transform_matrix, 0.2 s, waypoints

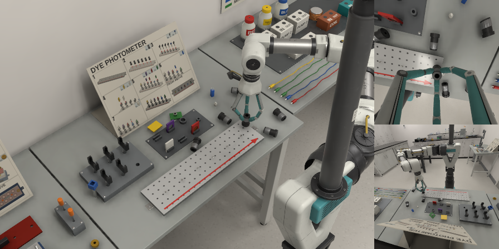R 511 -263 71, 0 0 -100, -28 -96 0, 19, tips 0 -14 199, 14 8 199, -15 9 199. Base. Camera -278 704 1406, 51 -43 -75, -65 -76 0
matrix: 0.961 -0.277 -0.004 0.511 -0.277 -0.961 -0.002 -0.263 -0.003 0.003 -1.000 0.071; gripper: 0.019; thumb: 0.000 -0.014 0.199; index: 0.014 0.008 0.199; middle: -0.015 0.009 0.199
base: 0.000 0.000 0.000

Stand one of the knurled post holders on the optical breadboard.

matrix: 0.959 0.282 -0.003 0.504 0.282 -0.959 -0.003 -0.252 -0.004 0.002 -1.000 0.074; gripper: 0.004; thumb: 0.000 -0.001 0.195; index: -0.002 -0.001 0.193; middle: 0.003 -0.002 0.192
